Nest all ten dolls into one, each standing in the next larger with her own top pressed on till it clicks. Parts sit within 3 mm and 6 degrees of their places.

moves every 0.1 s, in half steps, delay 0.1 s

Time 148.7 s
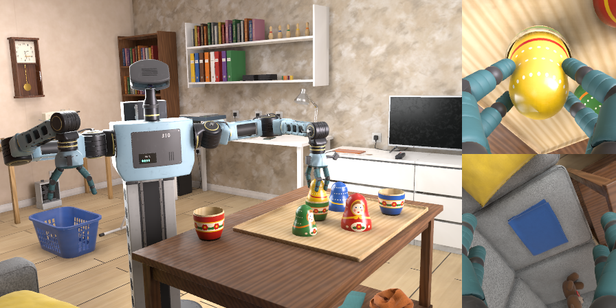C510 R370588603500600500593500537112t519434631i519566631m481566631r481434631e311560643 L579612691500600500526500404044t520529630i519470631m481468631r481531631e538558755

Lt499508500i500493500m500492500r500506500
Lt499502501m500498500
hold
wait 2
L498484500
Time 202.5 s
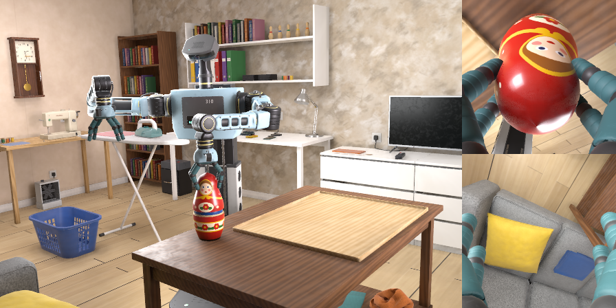C510 R367561722500600500597500476112t519434631i519566631m481566631r481434631e342532789 L473598650501600501402501481059t520536630i519461631m481460631r481537631e534544698

L502512502i503545484m503545485r503457485
L502510502i503545484m504545485r504457485
L502510502i504545484m504545485r504457485
L502508502i504545484m504545485r504457485
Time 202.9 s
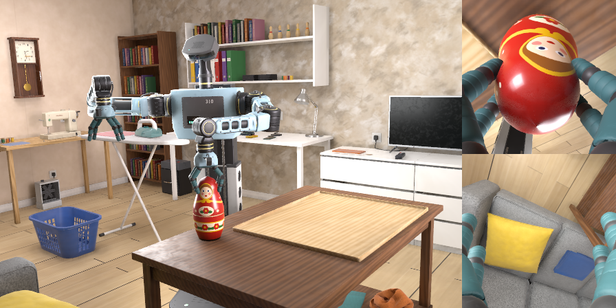C510 R367561722500600500597500476112t519434631i519566631m481566631r481434631e342532789 L473601650501600501402501481059t520536630i519461631m481460631r481538631e533545698

Li504545484m504545485r504457485
L502506502i504545484m504545485r504457485
Li504545484m504545485r504457485
Li504545484m504545485r504457485
Li504545484m504545485r504457485
Li504545484m504545485r504457485
L502504502i504545484m504545485r504457485
L502500502i504545484m504545485r504457485
L502496502i504545484m504545485r504457485
L502494502i504545484m504545485r504457485
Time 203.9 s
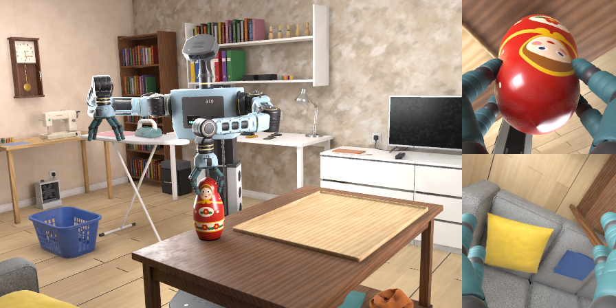C510 R367561722500600500597500476112t519434631i519566631m481566631r481434631e342532789 L473602651501600500402501481059t520536630i519461631m481460631r481538631e533545698

L502490502i504545484m504545485r504457485
L502488502i504545484m504545485r504457485
L502486504i504545484m504545485r504457485
Li504545484m504545485r504457485
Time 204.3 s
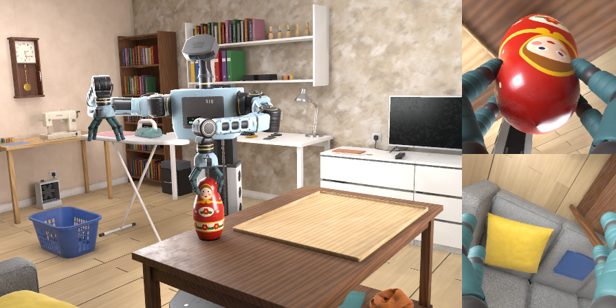C510 R367561721500600500597500476112t519434631i519566631m481566631r481434631e342532789 L473601650501600501402501481059t520536630i519461631m481460631r481538631e534545698

L502492504i504545484m505545485r504457485
Li505545484m505545485r505457485
Li505545484m505545485r505457485
Li505545484m505545485r505457485
Li505545484m505545485r505457485
L502498502i505545484m505545485r505457485
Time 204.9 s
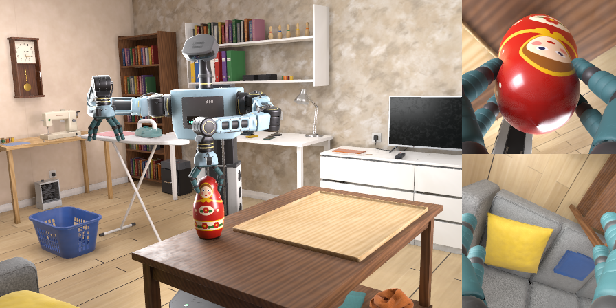C510 R367561721500600500597500476112t519434631i519566631m481566631r481434631e342532789 L473600650500600501402501481059t520536630i519461631m481460631r481538631e534544698

L502502502i505545484m505545485r505457485
L502504502i505545484m505545485r505457485
L502506504t499479496i503535491m503535492r503466491
Lt499493499i501512499m501512499r501488499
Lt500501500i500499500m500499500r500501500
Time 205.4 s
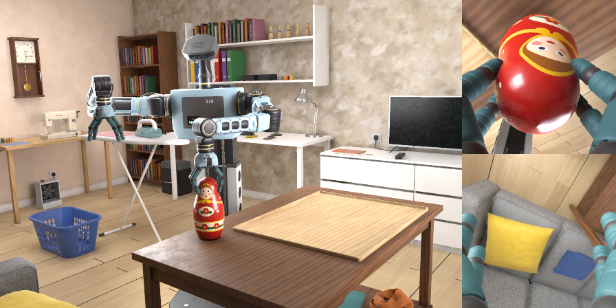C510 R367561721500600500597500476112t519434631i519566631m481566631r481434631e342532789 L473601650501600501402501481059t520536630i519461631m481460631r481538631e534545698

Lt500503500i500497500m500497500r500503500
L502500502t500505500i500495500m500495500r500505500
Lt499514500i500488500m500488500r500512500
Lt498515501i500487500m500488500r500513500
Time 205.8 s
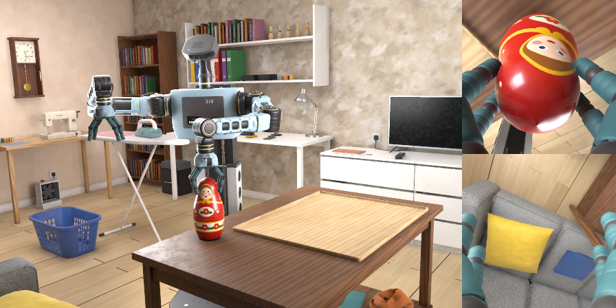C510 R367561722500600500597500476112t519434631i519566631m481566631r481434631e342532789 L474601651500600500402501481067t520540630i519457631m481456631r481541631e534545698

Lt498510501i500493500m500495500r500508500
Lt499502501i500499500r500502500
Lt500498500i500503500m500503500
Lm500502500
hold
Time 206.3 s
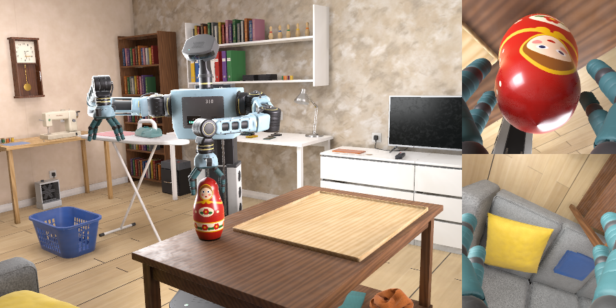C510 R367561722500600500597500476112t519434631i519566631m481566631r481434631e342532789 L474602651501600501402501481086t519551631i519449631m481449631r481551631e534545698

L502496502t500499500
L502486502
L502470502
L502452502
L502436502
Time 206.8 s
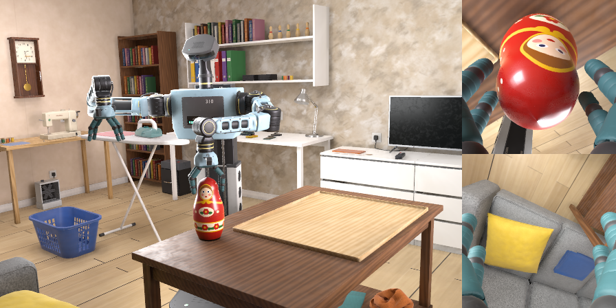C510 R367561722500600500597500476112t519434631i519566631m481566631r481434631e342532789 L473600651500600501402501481085t519550631i519450631m481449631r481551631e534544698

L502420504
L505410508
L513410525
L523420548
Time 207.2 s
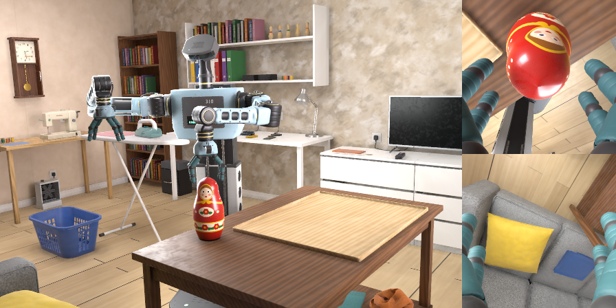C510 R367561722500600500597500476112t519434631i519566631m481566631r481434631e342532789 L474589651500600500402500481085t519550631i519450631m481449631r481551631e534540697

L531436569
L538450578
L536464573
L530476559
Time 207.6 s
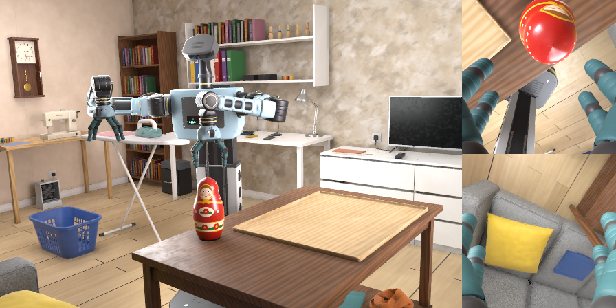C510 R367561722500600500597500476112t519434631i519566631m481566631r481434631e342532789 L477577659500600499402500481085t519550631i519450631m481449631r481551631e542536699

L518486538
hold
hold
hold
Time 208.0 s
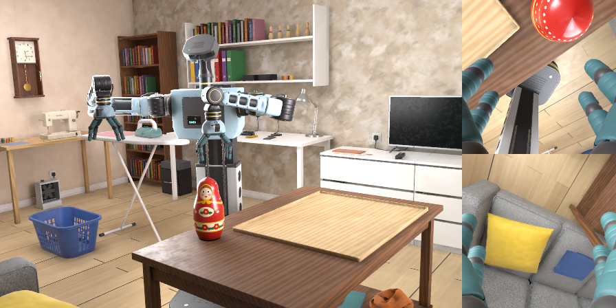C510 R367561722500600500597500476112t519434631i519566631m481566631r481434631e342532789 L481574666500600500402500481085t519550631i519450631m481449631r481551631e548536700

hold
hold
hold
hold
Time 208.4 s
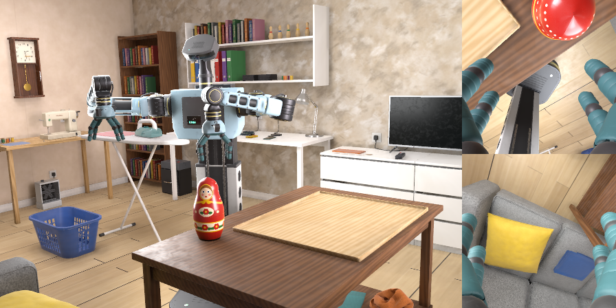C510 R367561722500600500597500476112t519434631i519566631m481566631r481434631e342532789 L481574667500600500402501481085t519550631i519450631m481449631r481551631e547536700

hold
hold
hold
hold
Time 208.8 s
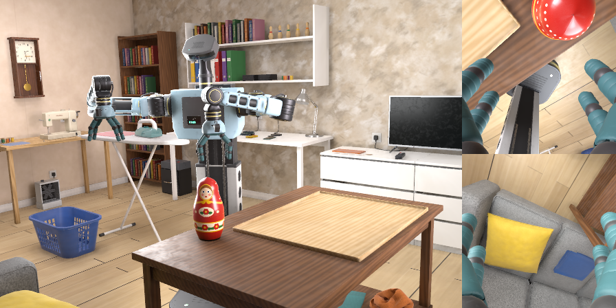C510 R367561722500600500597500476112t519434631i519566631m481566631r481434631e342532789 L481574667500600501402501481085t519550631i519450631m481449631r481551631e547536700

done
